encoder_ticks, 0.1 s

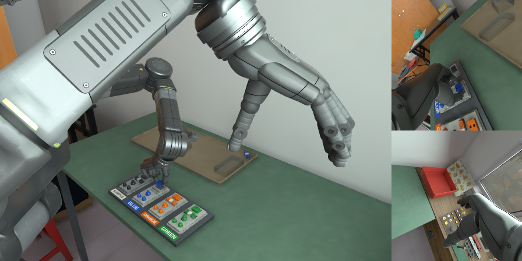R joints 119 32 -78 75 -101 93 -138, 581 -180 472, 0 0 -100, 100 0 0, 96, tips 15 -12 123, 21 106 124, 4 106 125, -13 107 122, -28 104 102. L joints 88 54 -114 121 91 -100 -146, 267 303 45, 0 4 -100, 81 -59 -2, 12, tips 14 -29 124, 15 -66 125, 7 -45 62, -10 -43 56, -22 -42 51. Torso joints 253. Base. Camera 529 -522 661, -14 88 -45, 99 14 -3
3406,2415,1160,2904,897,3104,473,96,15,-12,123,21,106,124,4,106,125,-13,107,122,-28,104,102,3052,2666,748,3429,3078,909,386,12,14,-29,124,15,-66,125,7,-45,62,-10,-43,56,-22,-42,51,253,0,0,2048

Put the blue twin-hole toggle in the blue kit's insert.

3406,2415,1160,2904,897,3104,473,96,15,-12,123,21,106,124,4,106,125,-13,107,122,-28,104,102,3054,2670,740,3495,3009,916,474,0,15,-40,122,16,-55,122,7,-44,63,-10,-42,56,-21,-41,52,253,0,0,2048
